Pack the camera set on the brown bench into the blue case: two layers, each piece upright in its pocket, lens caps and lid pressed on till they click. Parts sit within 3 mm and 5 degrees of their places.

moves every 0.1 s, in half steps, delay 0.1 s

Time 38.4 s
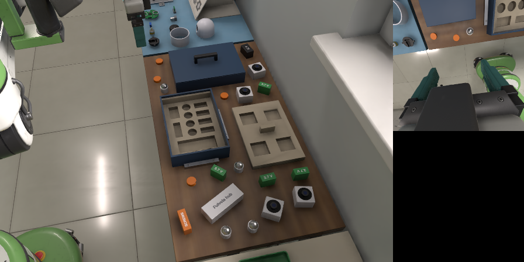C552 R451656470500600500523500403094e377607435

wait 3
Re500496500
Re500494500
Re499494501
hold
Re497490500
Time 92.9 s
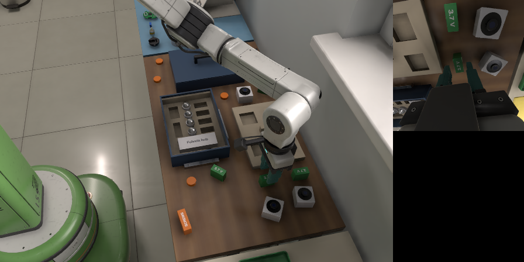C552 R541694370500600500524500403034e491624436

hold
R500500500
hold
R499502499
R500508500
R499518501499498501500
R499524501
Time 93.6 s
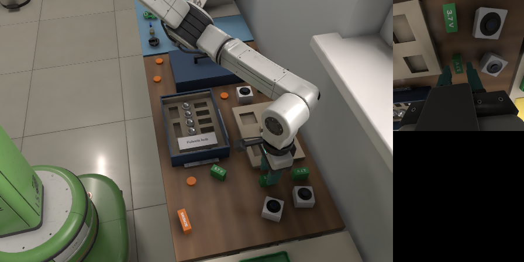C552 R541695370501600500524500403034e490624436

R500524500
R500518500
R500512500
hold
hold
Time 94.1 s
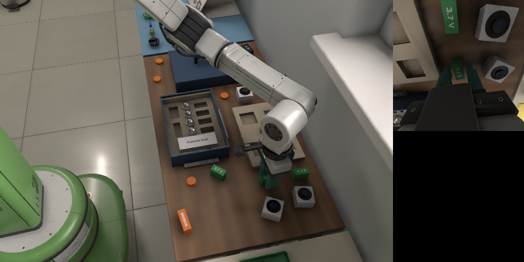C552 R541700370500600499524499403034e489626434

R500500500501500499466
hold
hold
hold
hold
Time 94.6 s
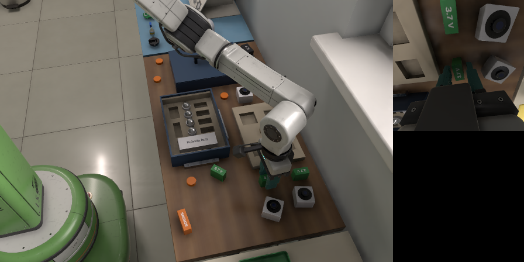C552 R541700370501600500524500403034e489626434

hold
hold
hold
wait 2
R499486501
R496470504e506492514
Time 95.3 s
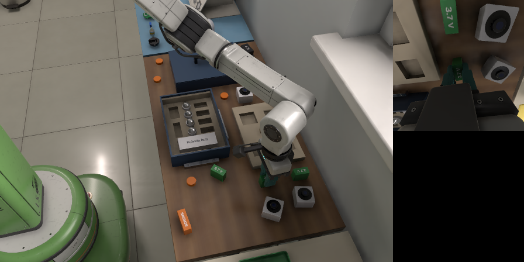C552 R541700370501600500524500403019e489626434

R488450519
R475438537
R461440559500502503500
R450446576e453494576
R445452585501502501500e445488582
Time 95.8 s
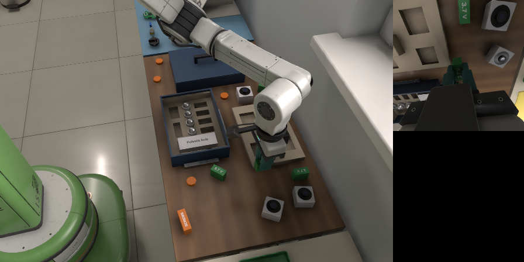C552 R536688377501600500524499403019e485625444

R441460590501502501500e439484583
R440474591e431480580
R437486594500502503500e425476581
R437496594e419470578
R437502594500502500500
